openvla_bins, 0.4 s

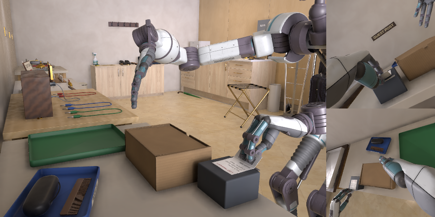R 3 -90 971, 71 61 -36, -70 67 -25, 35, tips 72 128 92, 37 177 120, 6 189 126. L 233 125 741, -62 77 -13, 64 60 48, 0, tips 22 -50 153, 30 -67 154, 5 -66 155. Base. Camera 387, 0 -97 -23

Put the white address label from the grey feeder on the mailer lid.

128 128 128 128 128 128 74 128 128 128 128 128 128 128 128 128 129 127 128 128 128 128 0 128 128 128 128 128 128 128 128 128 128 128 128
